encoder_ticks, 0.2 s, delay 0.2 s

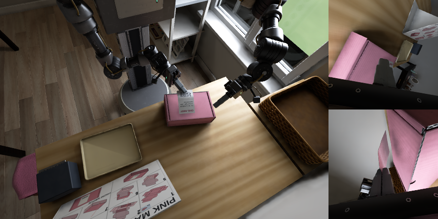R joints 12 -4 -73 106 68 -25 -105, 489 63 123, 98 20 -9, -10 3 -99, 0. L joints 84 40 -97 81 -39 28 -33, 621 158 139, 9 -76 -65, 7 -64 76, 0. Torso joints 734. Base. Camera 796 -209 720, -38 22 -90, 42 91 4
2185,2001,1218,3257,2819,1767,858,0,2999,2500,948,2970,1608,2370,1673,0,734,0,0,2048

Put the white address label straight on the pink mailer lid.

2185,1999,1216,3253,2817,1768,861,0,2999,2500,948,2970,1608,2370,1673,0,734,0,0,2048
